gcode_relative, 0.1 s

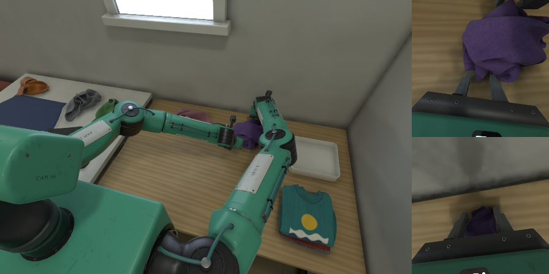R 882 -297 23, 42 0 -91, 0 -100 0, 55. L 697 -200 25, 55 -15 -82, -26 -97 0, 39. Base. Camera 35 -288 871, 60 22 -77, 28 -96 -5

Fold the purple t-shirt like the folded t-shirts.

T1 G91 G1 X0.2 Y-0.2 Z-1.0
T2 G91 G1 X1.0 Y0.1 Z-1.5
